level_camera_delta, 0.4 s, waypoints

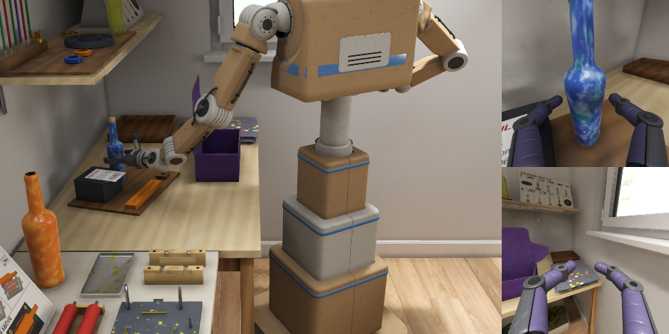R 298 531 2169, -89 -2 45, 45 0 90, 28, tips 0 -23 146, 0 22 147. L -476 729 1784, -75 19 64, 65 0 76, 72, tips 0 45 146, 0 -44 146. Base. Camera 833, 0 40 92, 100 1 0

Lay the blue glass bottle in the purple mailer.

R500500500t500500500i500500500 L499499500500500500488t500493500i500507500 B500500500
